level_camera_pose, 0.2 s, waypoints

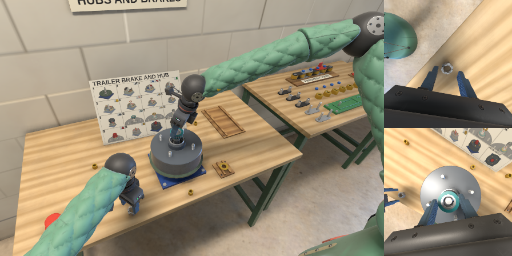R -26 549 618, -27 96 12, 38 0 92, 51. L -175 710 388, 0 100 0, -84 0 54, 46. Base. Camera 757, 4 66 75, 100 -6 0
R493637405473596512538500592051 L456677347500600500416500554046 B500500500

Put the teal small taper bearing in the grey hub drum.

R493639405473596512538500592041 L456677347500600501416500555046 B500500501
